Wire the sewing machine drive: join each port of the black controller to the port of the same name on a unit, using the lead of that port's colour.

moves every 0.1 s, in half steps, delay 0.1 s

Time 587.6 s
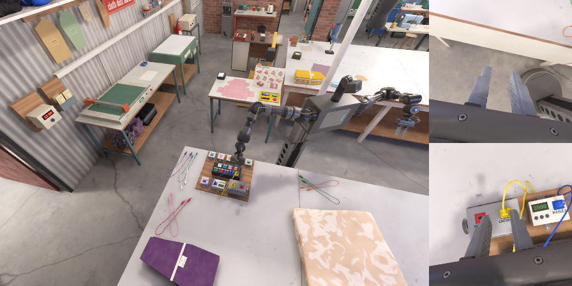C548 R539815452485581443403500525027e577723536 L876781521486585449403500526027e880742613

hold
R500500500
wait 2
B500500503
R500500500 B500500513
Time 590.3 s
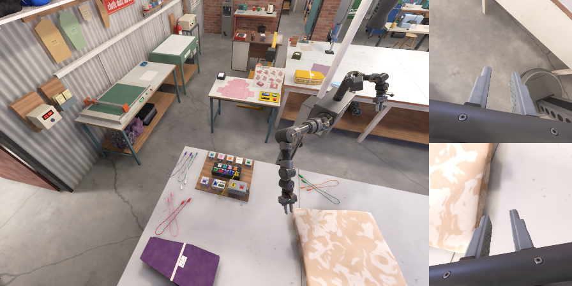C548 R625816376518584448405501469027e615722464 L881781601513585449403500474027e838742683

R593538575543454512500
R600542583547450518500
R605546587547448522500
R606546588544448528500
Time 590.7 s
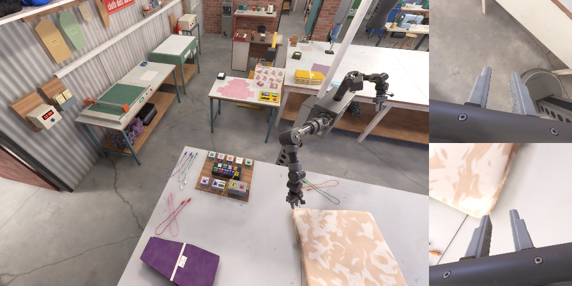C548 R642823390522595478417506444027e620720456 L881781601513585449403500474027e838742683

R606546590538448531500
R597540584533450533500
R567528560521464526500
R534514532511480514500
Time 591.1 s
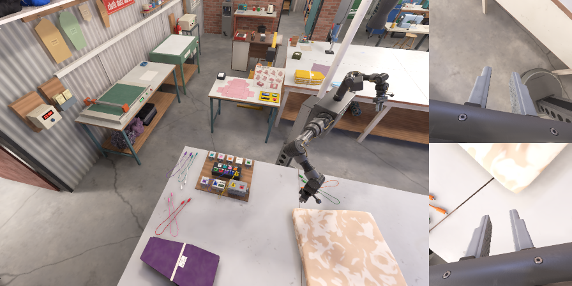C548 R662832407504600509439510421027e628733444 L881781601513585449403500474027e838742683

R514506513505490509500
R510504511504494506500
R513506510502494505500
R513506510503494504500
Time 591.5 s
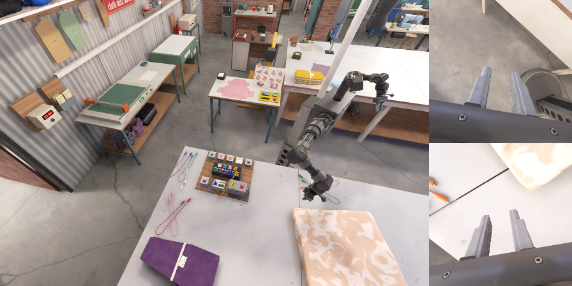C548 R667834412495599514447509416027e632741440 L881781601513585449403500474027e838742683

R514506509503494504500
R513506510505494504500
R512506512504494506500
R512504512502494505500e515512487
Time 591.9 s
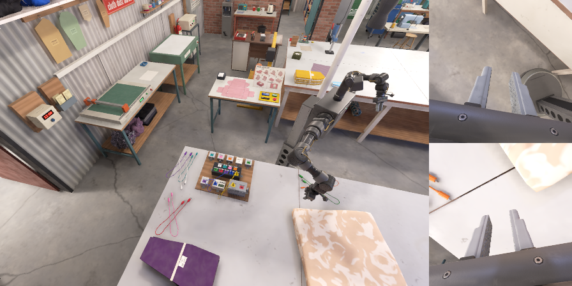C548 R670835414491598516450510414027e634745439 L881781601513585449403499474027e838742683

R513504510502494505500e515502487
R514506509502494505500e517498484
R513506510502492505500
R511502510502494505500
